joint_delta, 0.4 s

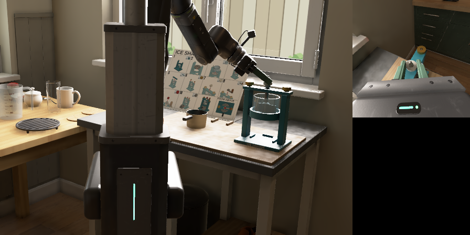R joints 46 22 115 -87 40 -57, 287 -452 244, -12 -80 -59, -99 15 0, 29. Torso joints 433. Base. Camera -1136 -4 505, 96 -9 -27, -9 -100 3

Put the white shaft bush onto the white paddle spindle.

R504513507474497530471 B500500500
